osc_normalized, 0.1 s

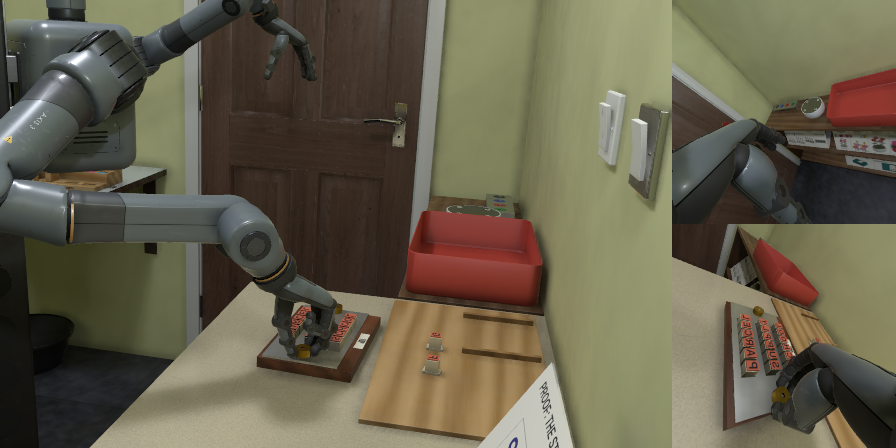R 267 -476 41, 0 0 -100, 100 0 0, 18, tips 17 30 123, 25 66 124, 6 64 124, -14 43 57. L 588 148 413, 0 0 -100, -100 0 0, 96, tips 17 13 122, 29 -106 123, 6 -107 125, -18 -107 121. Camera -251 -1318 506, 54 80 -26, 83 -55 5

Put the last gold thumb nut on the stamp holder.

[-0.001, 0.002, 0.000, 0.010, 0.010, -0.019, 0.63, 0.000, -0.019, 0.000, 0.000, 0.014, 0.001, 0.000, 0.020, 0.000, 0.000, 0.000, 0.000, 0.000, 0.000, 0.000, 0.000, 0.000, 0.000, -1.00, 0.000, 0.000, 0.000, 0.000, 0.000, 0.000, 0.000, 0.000, 0.000, 0.000, 0.000, 0.000]
